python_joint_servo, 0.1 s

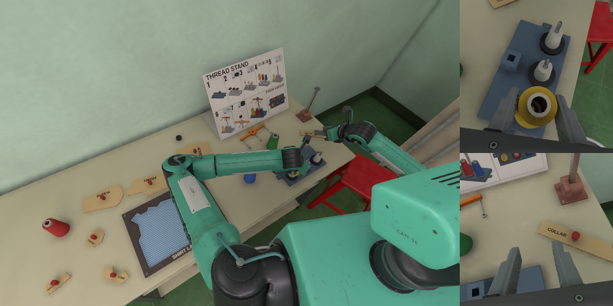R joints 32 50 -38 118 -142 67 32, 622 -255 137, 67 21 -71, 30 -96 0, 38. L joints 66 21 -86 118 -137 66 42, 477 -105 122, 34 -52 -78, -84 -55 0, 42. Torso joints 650. Base. Camera 51 298 913, 54 -13 -83, -16 -99 5
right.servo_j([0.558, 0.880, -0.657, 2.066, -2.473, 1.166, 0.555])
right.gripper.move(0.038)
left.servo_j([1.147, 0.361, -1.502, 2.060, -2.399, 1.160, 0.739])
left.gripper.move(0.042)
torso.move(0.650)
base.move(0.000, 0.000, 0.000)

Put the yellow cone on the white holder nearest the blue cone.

left.servo_j([1.112, 0.363, -1.522, 2.040, -2.441, 1.134, 0.733])
left.gripper.move(0.036)
